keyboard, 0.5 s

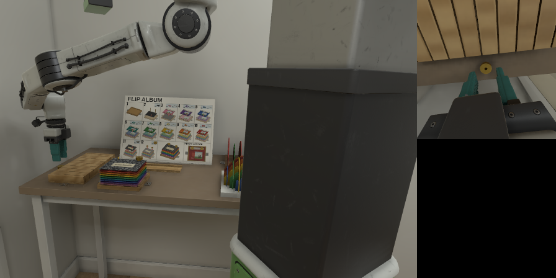R -584 347 973, 0 100 0, 1 0 -100, 36. Base. Camera 372, 1 25 97, 100 -4 0

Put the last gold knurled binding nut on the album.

> a1 f13
